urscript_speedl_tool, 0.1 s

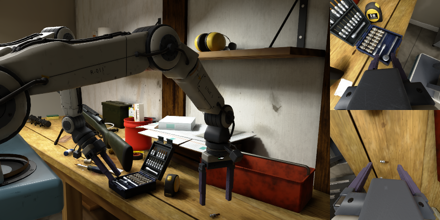R 150 371 765, 0 100 1, 94 0 35, 75. L -179 378 954, 64 73 -23, -35 1 -94, 35. Camera 426, 0 15 99, 100 -1 0

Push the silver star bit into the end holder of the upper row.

speedl(in_tool([0.000, -0.007, 0.068, 0.01, -0.04, -0.04]), a=5) # right
rq_move(115) # right
speedl(in_tool([0.000, 0.000, 0.000, 0.00, 0.00, 0.00]), a=5) # left
rq_move(143) # left
